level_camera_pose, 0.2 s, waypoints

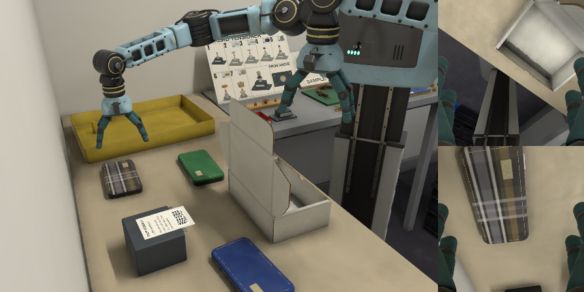R -296 475 1005, 1 100 -1, 97 -1 25, 112, tips 19 -66 131, 19 66 131, -19 66 131, -19 -66 131. L 189 290 732, 0 100 0, -88 0 47, 112, tips 19 66 131, 19 -66 131, -19 -66 131, -19 66 131. Base. Camera 607, -1 45 89, 100 3 0
R426619501501600499597499525112t500500500i500500500m500500500r500500500 L547573433500600500412500547112t500500500i500500500m500500500r500500500 B500500500

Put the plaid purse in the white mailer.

R422634503500600500594500533112
